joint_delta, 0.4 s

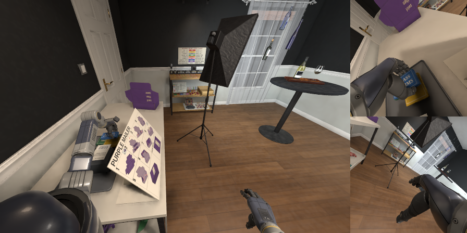R joints 107 34 -130 121 -1 -42 30, 437 -159 3, 37 7 -93, 91 20 37, 96, tips 15 -12 123, 21 106 124, 4 106 126, -12 106 122, -28 104 102. L joints 64 61 -30 54 33 -73 -9, 512 653 90, 0 0 -100, -87 -50 0, 48, tips 16 -19 124, 21 -83 126, 4 -83 126, -12 -83 122, -27 -79 109. Torso joints 542. Base. Head 23 32. Camera 115 36 606, 78 33 -53, 39 -92 0

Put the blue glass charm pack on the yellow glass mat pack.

Rt500501500m500500500r500500500l500500500 L499464499494490542490485t501474493i500515498m500506499r500503499l500500500 B500500500
